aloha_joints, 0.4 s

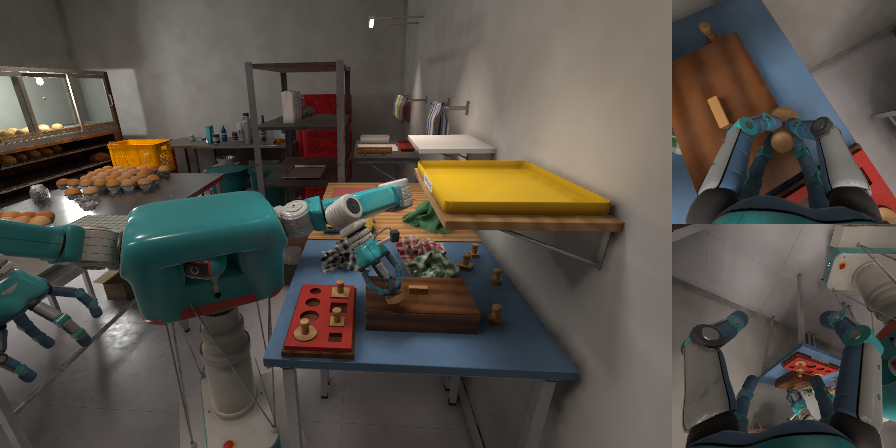R joints 130 76 -100 89 -42 80 81, 497 -239 211, 7 41 -91, -72 65 24, 100, tips 0 -57 123, 56 0 123, 0 56 123, -56 0 123. L joints 87 89 -56 131 -108 98 47, 469 376 117, 53 33 -78, 84 -31 44, 13, tips 0 11 122, 12 0 122, 0 -15 122, -13 0 122. Torso joints 245. Base. Camera 1055 -24 567, -85 37 -38, 41 91 -2
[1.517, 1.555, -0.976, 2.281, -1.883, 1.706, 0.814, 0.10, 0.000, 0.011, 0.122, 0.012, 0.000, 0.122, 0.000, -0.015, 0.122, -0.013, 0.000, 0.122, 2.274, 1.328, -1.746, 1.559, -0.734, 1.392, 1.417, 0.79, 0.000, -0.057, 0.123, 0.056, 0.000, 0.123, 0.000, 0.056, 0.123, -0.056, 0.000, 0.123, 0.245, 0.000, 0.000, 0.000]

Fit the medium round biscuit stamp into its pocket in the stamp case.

[1.661, 1.379, -0.988, 2.319, -1.643, 1.825, 0.993, 0.00, 0.000, 0.002, 0.117, -0.005, -0.004, 0.112, -0.001, 0.006, 0.110, 0.006, -0.004, 0.110, 2.277, 1.328, -1.745, 1.558, -0.734, 1.394, 1.418, 0.79, 0.000, -0.057, 0.123, 0.057, 0.000, 0.123, 0.000, 0.057, 0.123, -0.057, 0.000, 0.123, 0.244, 0.000, 0.000, 0.000]
